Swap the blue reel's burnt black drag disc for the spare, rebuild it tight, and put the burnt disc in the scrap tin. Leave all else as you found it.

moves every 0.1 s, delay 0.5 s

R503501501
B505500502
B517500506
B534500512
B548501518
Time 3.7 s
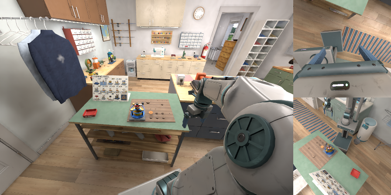C534 R567607341501600501595499530110e542526263

B555501521
B554501520
B546501516
B533500512
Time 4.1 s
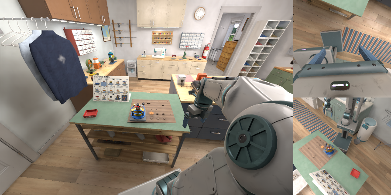C534 R567606342501600501595499530110e542526264

B517500506
hold
hold
R497499494
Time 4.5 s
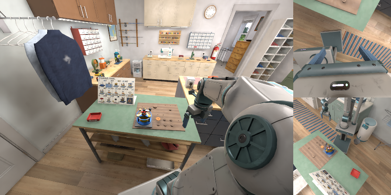C534 R567607341501600500595499530110e542526259

hold
hold
R510505510
hold
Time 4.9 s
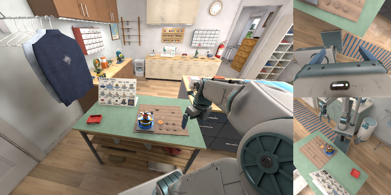C535 R564607337501600500595499530110e540527254

hold
hold
hold
R493500497
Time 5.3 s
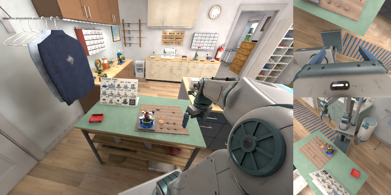C534 R567606341501600501595499530110e543526262

R490503505
R483506516499498500500
R477509526499497500460
R470511534499496501460
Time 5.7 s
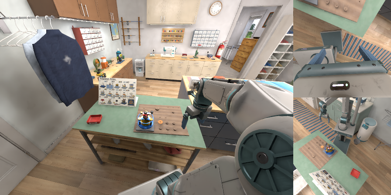C535 R564608337500600500595500530110e539527253

R467513539500495501460
R465513539500494501460
R461511534500494501500
R458510531501495501500
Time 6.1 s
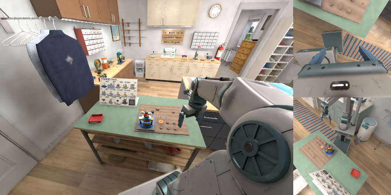C534 R560607344501600501595499532109e541526261

R457510530501495500500
R457510529501494500500
R457510529501494500500
R457510528501494501500
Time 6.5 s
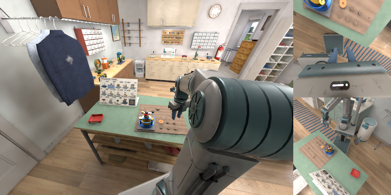C534 R546612359501600500592499538030e534525276

R457510528501495501500
R459512531500495501500
R462513533500495501500
R466514531500495501500
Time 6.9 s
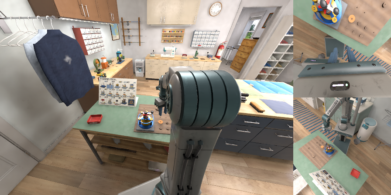C535 R527617370501600500589499545030e523526284

R471513527501496500500
R480511519501497500500
R489508511501498501500e484511517
R496504504500499501500e489508510
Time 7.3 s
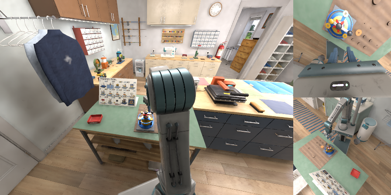C535 R512620381501600500586499551030e514529297

hold
R500500497
hold
hold
